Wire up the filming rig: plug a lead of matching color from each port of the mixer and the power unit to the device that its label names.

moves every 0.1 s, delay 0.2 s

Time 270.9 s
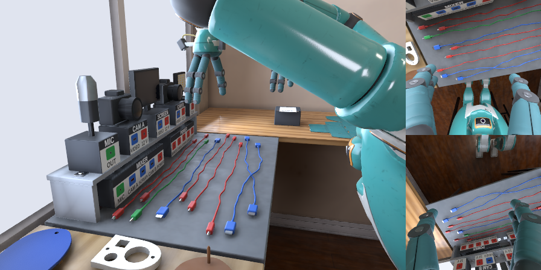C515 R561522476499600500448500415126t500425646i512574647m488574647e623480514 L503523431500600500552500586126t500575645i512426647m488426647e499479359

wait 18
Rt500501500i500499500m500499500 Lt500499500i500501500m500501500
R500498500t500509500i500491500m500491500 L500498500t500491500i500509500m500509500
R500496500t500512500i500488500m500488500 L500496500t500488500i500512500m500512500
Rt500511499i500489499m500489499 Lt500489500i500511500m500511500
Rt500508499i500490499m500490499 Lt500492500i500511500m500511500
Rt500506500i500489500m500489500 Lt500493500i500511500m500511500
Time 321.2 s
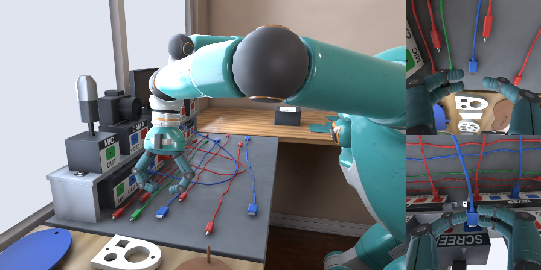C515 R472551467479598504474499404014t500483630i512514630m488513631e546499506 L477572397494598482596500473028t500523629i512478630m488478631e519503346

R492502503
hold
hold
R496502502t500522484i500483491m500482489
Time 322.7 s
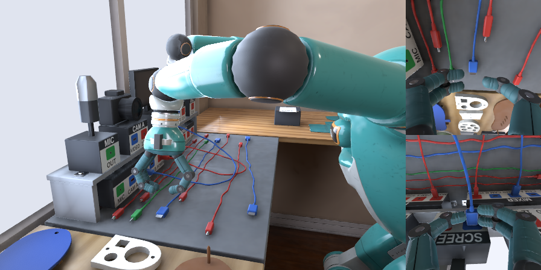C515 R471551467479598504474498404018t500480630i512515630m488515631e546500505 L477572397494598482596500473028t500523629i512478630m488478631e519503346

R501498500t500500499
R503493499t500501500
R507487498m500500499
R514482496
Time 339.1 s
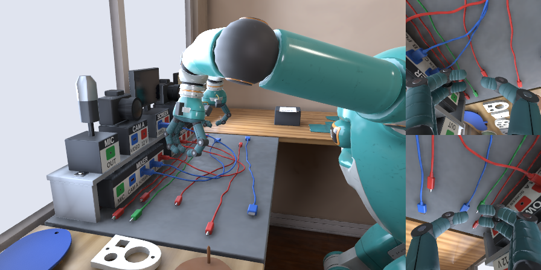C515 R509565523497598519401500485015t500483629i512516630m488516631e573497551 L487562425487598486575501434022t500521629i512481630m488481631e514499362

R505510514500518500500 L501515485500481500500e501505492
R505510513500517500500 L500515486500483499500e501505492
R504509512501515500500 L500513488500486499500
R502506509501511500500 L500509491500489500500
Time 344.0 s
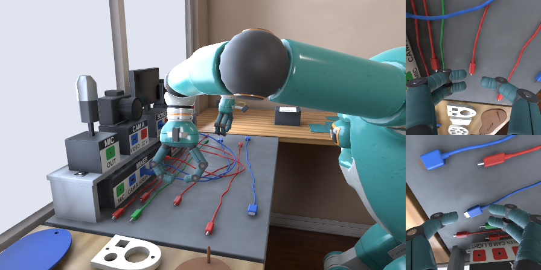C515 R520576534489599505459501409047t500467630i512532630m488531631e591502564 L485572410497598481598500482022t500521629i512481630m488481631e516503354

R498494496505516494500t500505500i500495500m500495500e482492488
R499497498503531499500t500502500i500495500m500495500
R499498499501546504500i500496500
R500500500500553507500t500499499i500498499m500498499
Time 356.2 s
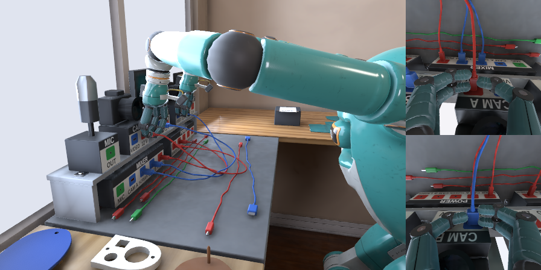C515 R482551506479598505476500403015t500483629i512515630m488515631e561497537 L465552441483598507471502404008t500514629i512489630m488488631e512502374

Rt500490501i500511500m500511499 Lt500510500i500490500m500490500
R501499500t500487502i500515501m500514500 L501499500t500508500m500491500
R503494499i500511501 L503494500t500505500e502494498
R506488498i500506500 L506488499e503489497
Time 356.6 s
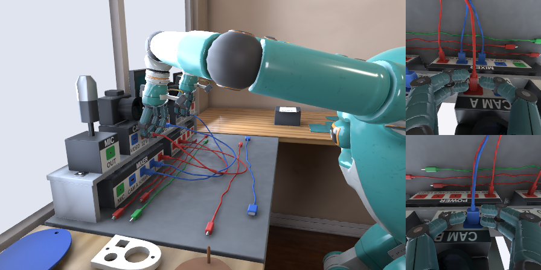C515 R482551506479598505476499403026t500477629i512520630m488520631e561497537 L464552441483598507471502404019t500519629i512484630m488483631e512502374

R512483496 L511483497e504488493
R519483495t500500499 L517483494
R527483494 L526483491
R534489495 L531489485499500500500
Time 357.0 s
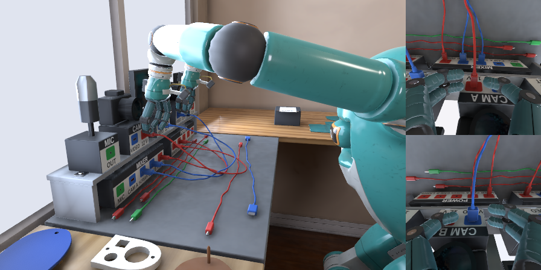C515 R485547505479598505476499403047t500467631i512531631m488531631e562495538 L467548441483598507471502404030t500524629i512477630m488477631e513499372

R533506506500501498500 L521503474497500500500
R528524518500502497500e519505522 L508518464494500500500
R521535526499502496500e518511522 L499528460493500499500
R517537529499502496500e517515521 L496530460493500499500
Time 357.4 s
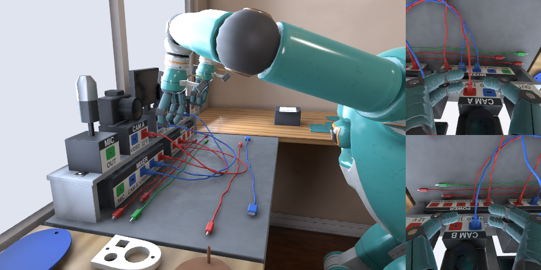C515 R498543505479598505476500403047t500467630i512532631m488531631e570492545 L478544433482598505471500404030t500524629i512477630m488477631e515496362

R514539531499502496500e514515517 L494530459492500500500
R509536532499501496500 L493528460492500501500
R503531531499501497500 L490528460493500500500
R499524529500501498500 L486526461494500500500
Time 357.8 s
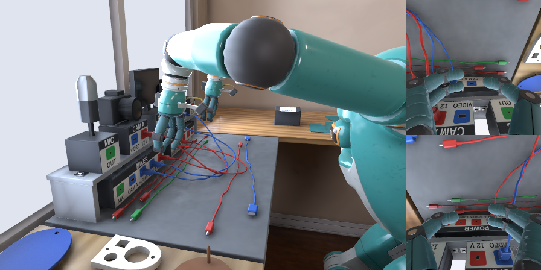C515 R506559517484599504473500404047t500467630i512532631m488531631e577497554 L476556416482598495471490405030t500524629i512477630m488477631e517500352

R497517522500501499500 L483521465495500500500e504505489
R496511514500501499500 L483517471495500500500
R498505507 L486511480
L491508487498500500500
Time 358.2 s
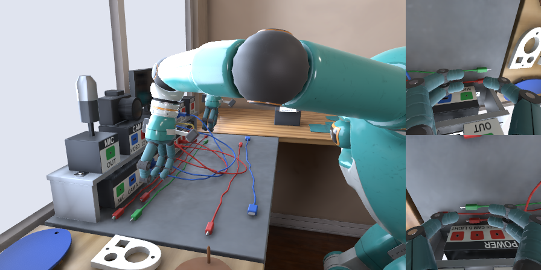C515 R506570528488599504471500404047t500467630i512532631m488531631e580502558 L471567399483597486471481406030t500524629i512477630m488477631e519504345

L495503493
hold
hold
hold
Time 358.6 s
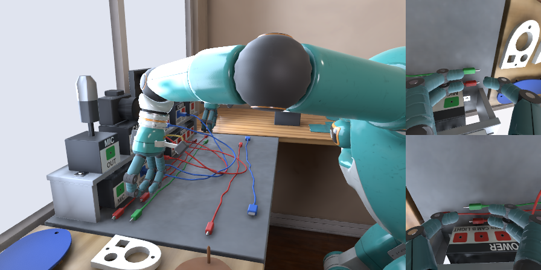C515 R506571530489599504471500404047t500467630i512532631m488531631e580503558 L466571393482597482471478407030t500524629i512477630m488477631e520505343

R496509502 L496508502
R492517503500499500500 L492517503
R491521504 L491522503500499500500
R493519503 L493520503
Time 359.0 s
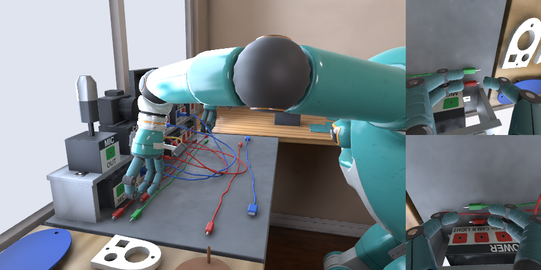C515 R505574531488599504471500404047t500467630i512532631m488531631e579504558 L465573393482597482472478407030t500524629i512477630m488477631e519506344

R496516502 L496516502
R499512500 L499512501
R500508500 L500509500
R501507500 L502507500
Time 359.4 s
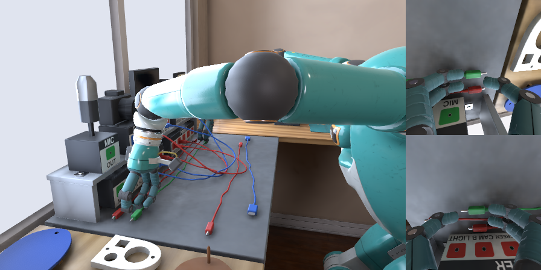C515 R502581532489599504472500404047t500467630i512532631m488531631e577508557 L462581394482597482472478407030t500524629i512477630m488477631e517510347

R506504501 L507503501
R512501503 L514501501
R518499504 L520500502
R521499505e517493510 L524499503e504494492
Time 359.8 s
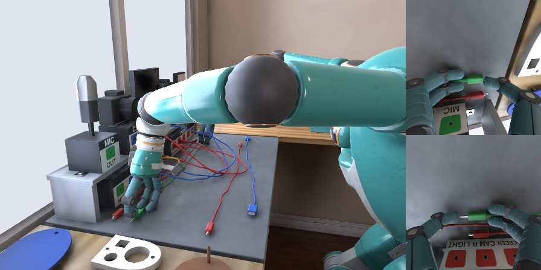C515 R505583532489599504472500404047t500467630i512531630m488531631e578509558 L466583395482597482472478407030t500524629i512477630m488477631e518511346

R522500505 L526499503e504494492
R522499505 L526500503e504496492
R522500505 L526501503e504498493
R522500505e510497504 L525500503e504496494
